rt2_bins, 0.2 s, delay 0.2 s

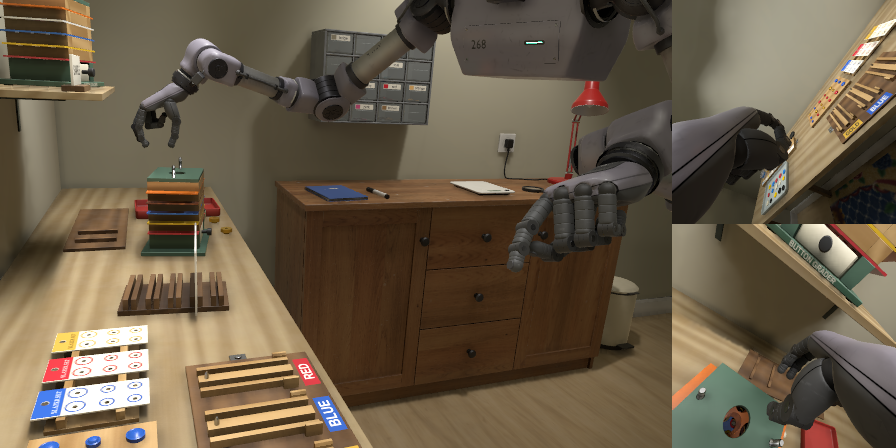R 535 -595 244, 1 0 -100, 90 -44 0, 42, tips 15 19 124, 23 75 125, 5 76 125, -11 40 66, -27 37 59. L 473 389 221, 43 30 -85, -90 26 -36, 0, tips 32 -78 94, 26 -110 121, 5 -40 64, -11 -38 59, -27 -36 54. Base. Camera 968 636 396, -60 -76 -26, -79 61 5

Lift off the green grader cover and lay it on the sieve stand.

0 128 128 128 128 128 128 144 128 128 128 128 128 128 128 128 128 128 128 128 128 128 128 128 128 128 128 128 128 255 128 128 128 128 128 128 128 128 128 128 128 128 128 128 128 132 135 127
